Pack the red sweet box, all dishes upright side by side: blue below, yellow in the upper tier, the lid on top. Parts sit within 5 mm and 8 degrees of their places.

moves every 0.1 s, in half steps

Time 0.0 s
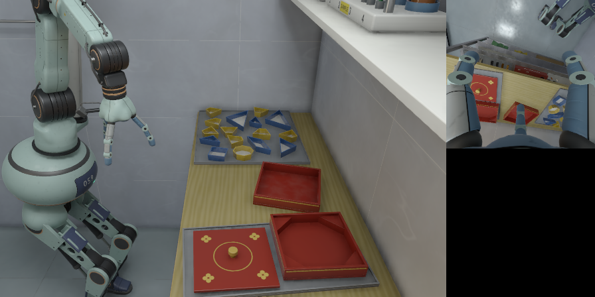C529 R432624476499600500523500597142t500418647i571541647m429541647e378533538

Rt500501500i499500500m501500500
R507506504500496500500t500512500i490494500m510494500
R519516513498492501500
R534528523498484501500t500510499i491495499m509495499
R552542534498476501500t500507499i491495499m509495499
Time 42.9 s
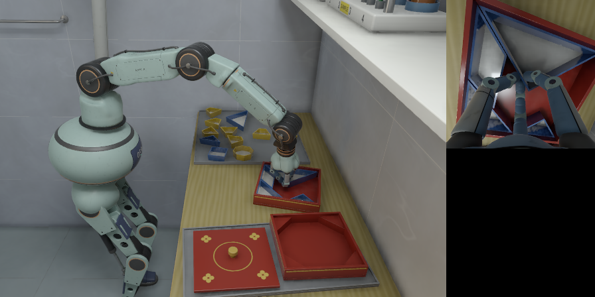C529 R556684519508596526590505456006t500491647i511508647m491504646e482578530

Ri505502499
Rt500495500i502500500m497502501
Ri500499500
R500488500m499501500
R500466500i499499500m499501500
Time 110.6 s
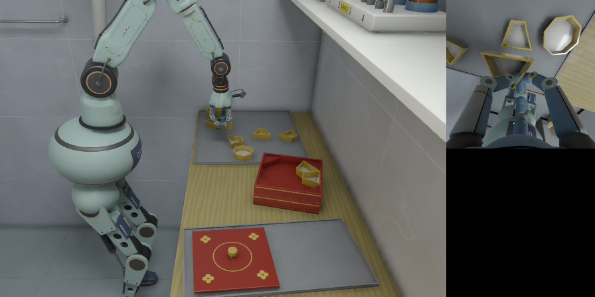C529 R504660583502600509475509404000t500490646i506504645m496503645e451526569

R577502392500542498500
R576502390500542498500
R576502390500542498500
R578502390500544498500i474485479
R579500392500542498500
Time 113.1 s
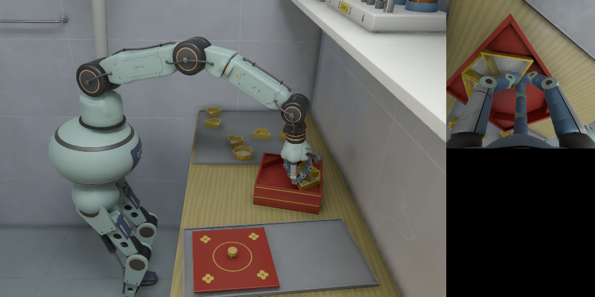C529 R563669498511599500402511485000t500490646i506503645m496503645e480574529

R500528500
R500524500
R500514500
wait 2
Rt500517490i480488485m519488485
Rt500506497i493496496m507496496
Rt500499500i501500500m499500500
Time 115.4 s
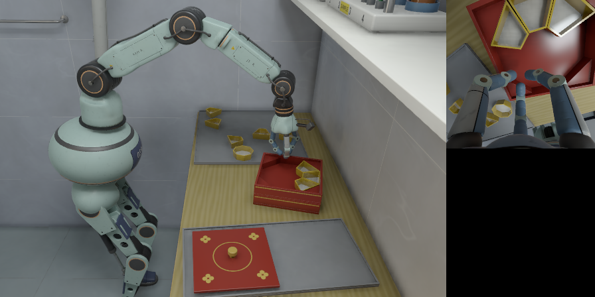C529 R556660531510599499417508445018t500483646i515508646m486508646e476555545

R478504619496456504500
R478506619494456504500
R478506621494456502500
R476504621496456502500
R478502621496456502500
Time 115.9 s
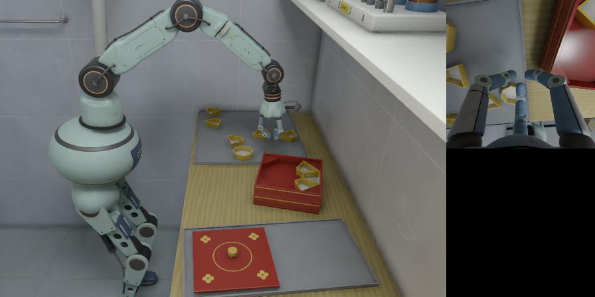C529 R550661564508600497446502416018t500483646i515508646m486508646e474549561

R478504619496458502500
R478506619496458502500
R476506621496456502500
R478506617496458502500
R480514609496464502500
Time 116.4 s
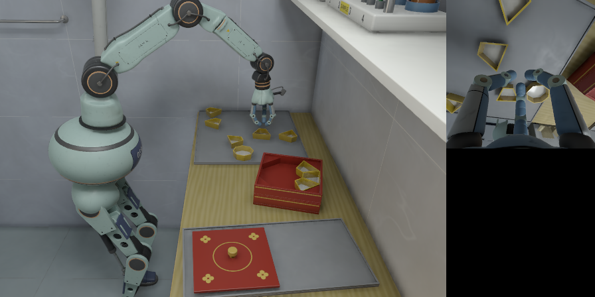C529 R545662594508600496480498402018t500483646i515508646m486508646e471548578

R481524597496472502500
R484536583498480502500
R489542565500488500500
R492540546
R494532530
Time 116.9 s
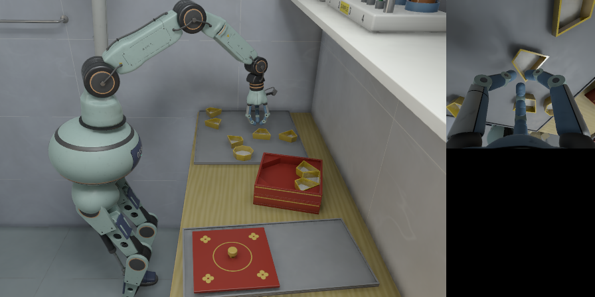C529 R541672615508600495497495400018t500483646i515508646m486508646e473556589

R497518516
hold
hold
hold
R500514498t500498500i502501500m498501500
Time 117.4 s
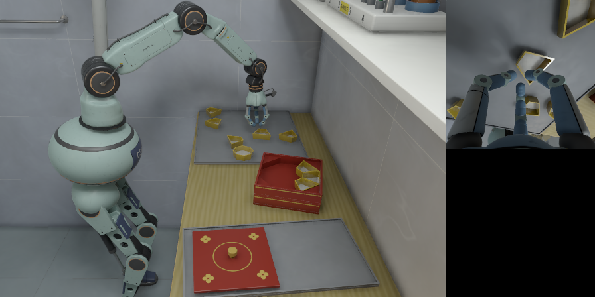C529 R541674616508600496497496400018t500483646i515508646m486508646e473557591

R498528498
R498532498
R500526500
R502522500
R500520500
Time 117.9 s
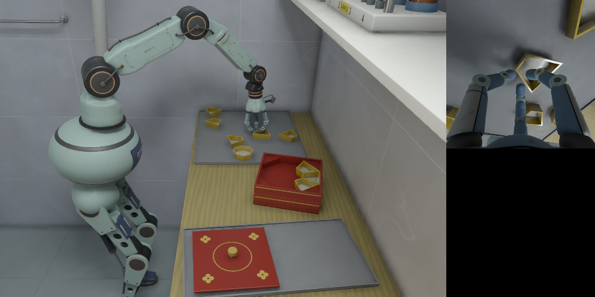C529 R540682616508600495496496400022t500481646i517509646m484509646e475562591

R500512500
hold
hold
Rt500504500i496498500m504498500
hold
Rt500504500i496498500m504498500
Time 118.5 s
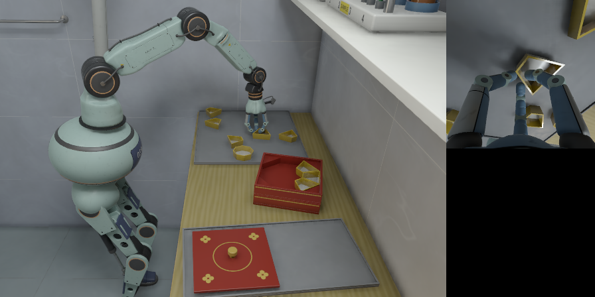C529 R540682616508600496496496400015t500485646i514508647m487508647e475563592

Rt500504500i496498500m504497500
Rt500504500i496498500m504497500
Rt500504500i496498500m504497500
Rt500504500i496498500m505498500
Rt500504500i499500500m505498500
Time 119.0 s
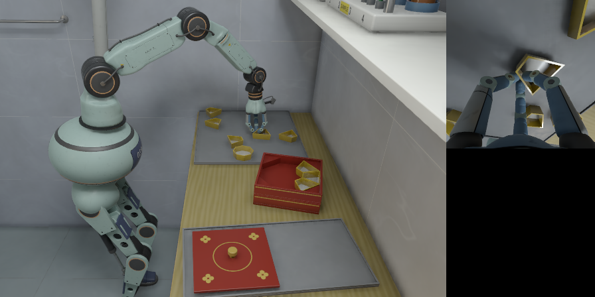C529 R540682616508600496496496400006t500489647i510506647m491505647e475563592

Rt500505500m501500500
Rt500505500i500500499
Rt500505497i492495496m508496496
Rt500512492i481489488m519489488
Rt500518487i473484481m526485480
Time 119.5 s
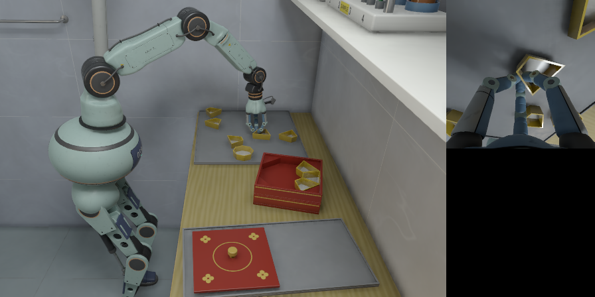C529 R540682616508600496497496400000t500493646i509505646m494503646e475563592

Rt500515491i479488486m521489485
R500496500i479488486m520489485
R500476500
R500452498
R500428494
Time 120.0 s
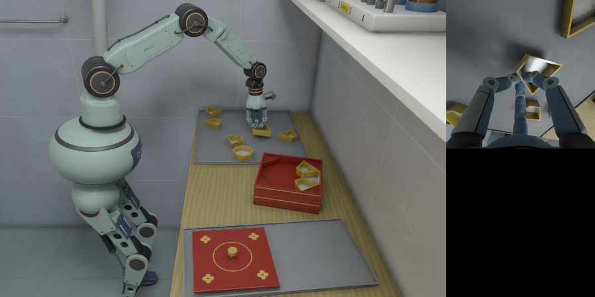C529 R541675616508600496497496400000t500493646i509505647m494503646e474559591

R499418484t500515490i478487484m522488484
R504422454t500517489i475486482m524487481
R508438421t500520487i473485479m526485478
R511466393t500521486i472484477m527485476
R512490377498502500500
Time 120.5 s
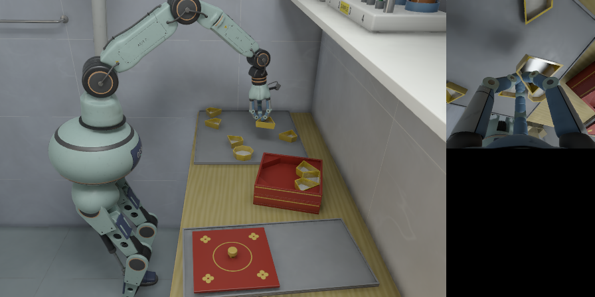C529 R542660596508600496496496400000t500494646i508505646m495502646e469547581

R511500369498504500500
R511502369m527485477
R513502367498502498500t500520486
R513502367498502498500
R511500369
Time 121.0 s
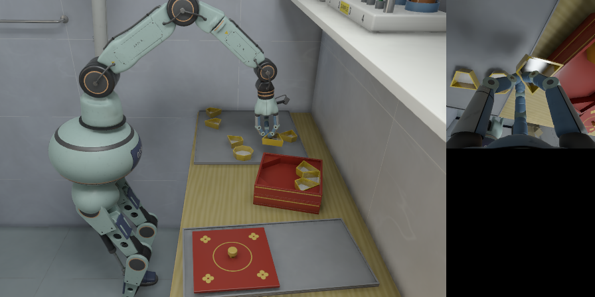C529 R545660564508600495494496400000t500494645i508505646m495502646e471544564

R511500371498502500500
R513502369498504498500
R513502369
R511502367
R511500371498502500500
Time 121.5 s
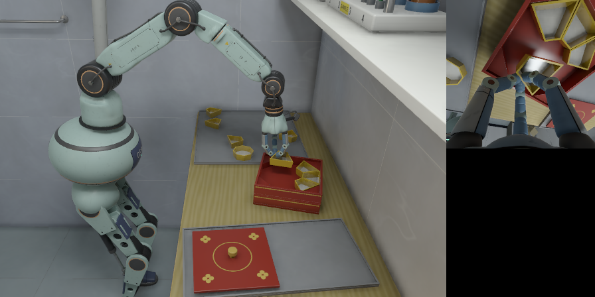C529 R549661525509599495492495400000t500494645i508505646m495502646e472548546

R512500377
R510500385498502498500
R507502412
R505500444
R503498472
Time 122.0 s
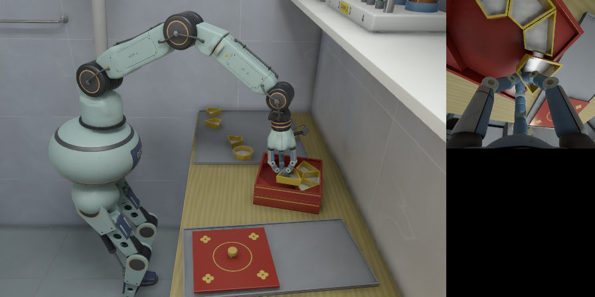C529 R551661501509599494491495401000t500494645i508505646m495502646e474556533

hold
R500500500498502500500
hold
hold
R498512504494498498500
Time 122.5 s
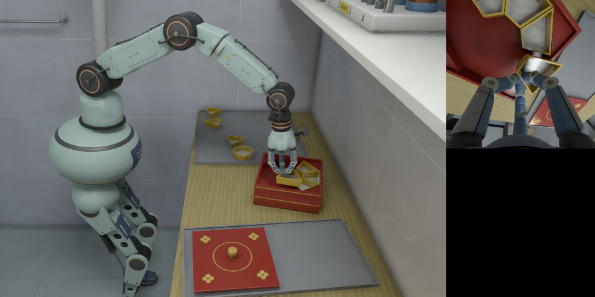C529 R551661500509599493490493401000t500494645i508505646m495502646e474556533

R498522508490496497500
R500528506
R500528502498498498500
R500530500
R500528500
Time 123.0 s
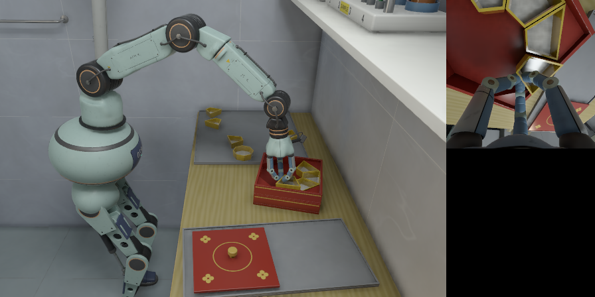C529 R551669501511599489492490401000t500494645i508505646m495502646e475558534

R500528500t500518488i475486480m525487480
R500524500t500514492i480488486m520489486
R500512500
hold
Rm520489485
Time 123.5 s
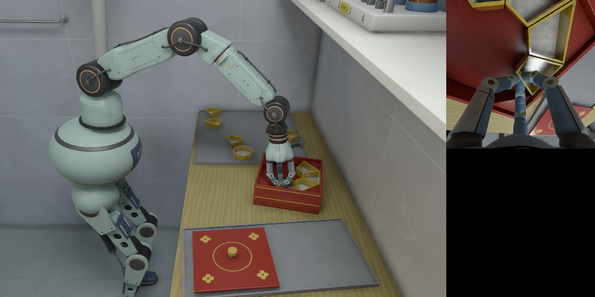C529 R551673501511599489492490401000t500493646i509505646m494502646e476561534

R500502500
hold
hold
Rt500508496i489494494m511494494
Rt500501500i499500500m501500500
Rt500498500i502501500m498501500
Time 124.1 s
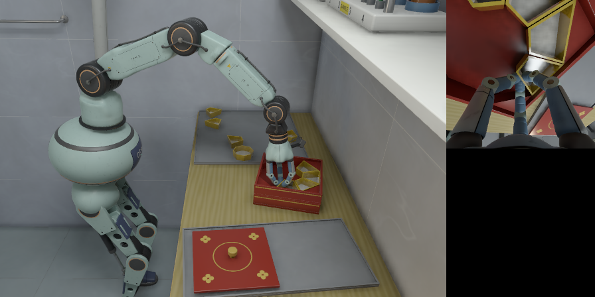C529 R551673501511599489492490401002t500492646i510506647m493503647e476560534

Rt500496500i503502500m497502500
Rt500493499i505503499m493504499
Rt500494500i506503499m493505500
Rt500495500i503502499
Ri501500501
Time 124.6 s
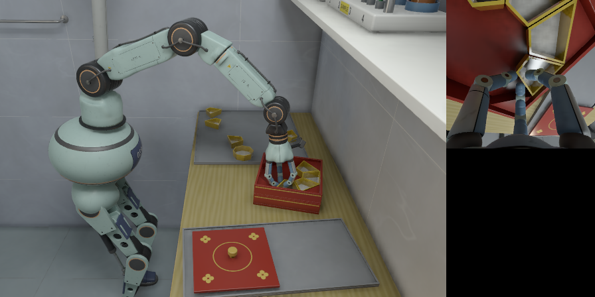C529 R551673501511599489492490401017t500484646i515509646m486508646e477561534

R500488500
R500464500i499500500
R503444516500492500500t500500501
R508434544498478502500
R516450575496462502500
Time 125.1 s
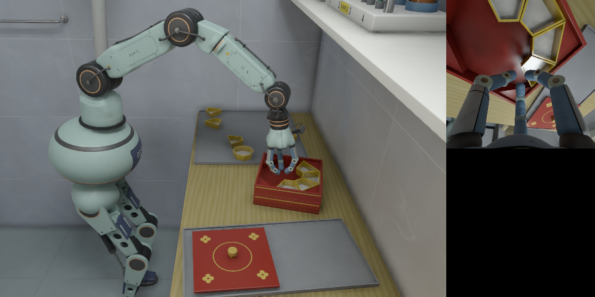C529 R552661508512599489503489401017t500484647i514509646m485508647e474554537

R523476605494448502500
R526498623494438502500
R529504629496436502500
R526506625496436502500
R527506627496434502500
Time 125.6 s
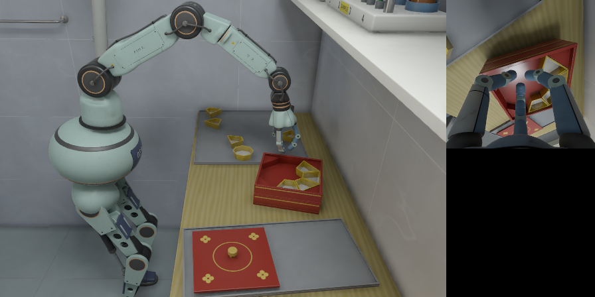C529 R559661541515598492558485420017t500484647i514509646m485508647e475552552

R527504627496436500500
R526504625496436500500
R527506627494436502500
R529506629494436502500
R526510623496440502500
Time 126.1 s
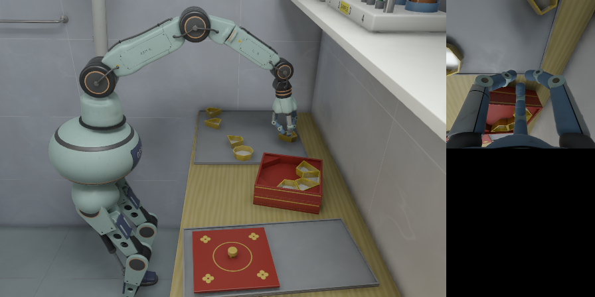C529 R567662576517599497593483468017t500484647i514509646m485508647e479558567

R524516613498446500500
R521528597498460500500
R518540579498476500500
R515546561500488500500
R510540544
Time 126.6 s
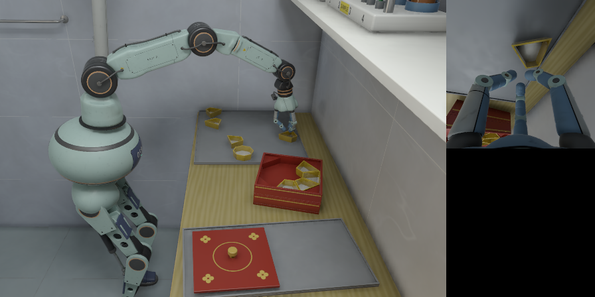C529 R572671598516599500599484494017t500484647i514509646m485508647e483573579

R505528526
hold
hold
R500500500
R500500500
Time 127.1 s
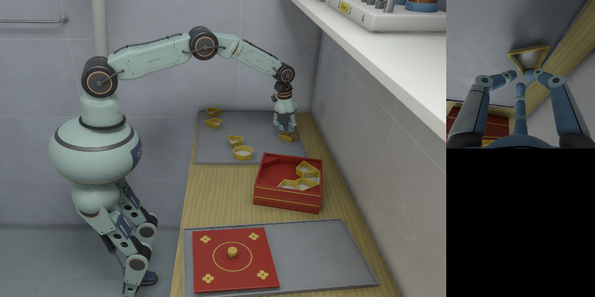C529 R572674600517599500598483494017t500484647i514509646m485508647e484577581

R500508500t500497500i502501501m498501500
R500522498500498500500
R502530496i502501500
R502530498
R500526500498500500500
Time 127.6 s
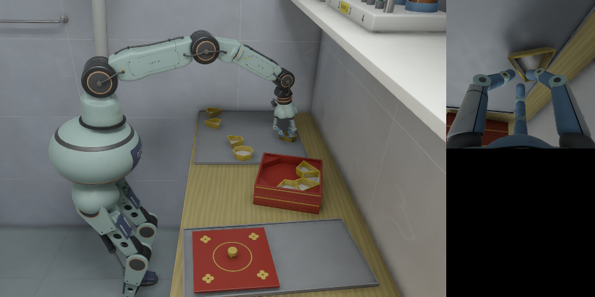C529 R572680600516599500599484495022t500481647i516510646m483509647e485580581

R498526500
R500518500
hold
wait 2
R500502500t500506500i496498500m505498500
hold
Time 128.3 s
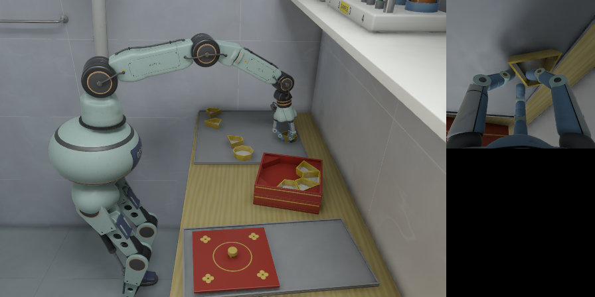C529 R572683600516599499599484495021t500482647i516509646m484509647e486583581

R500500500t500506500i496498500m505497500
Rt500506500i496497500m505497500
Rt500506500i496497500m505497500
Rt500506500i496497500m505497500
Rt500506500i496497500m505497500
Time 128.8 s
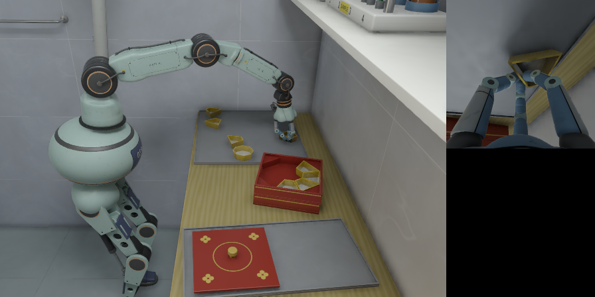C529 R572683600516599499599484495005t500491647i511506647m491505647e486583581

Rt500502499i498499499m502499499
Rt500510494i487493492m512493492
Rt500518488i477487483m522488483
Rt500523484i472483476m527484476
Ri473483477
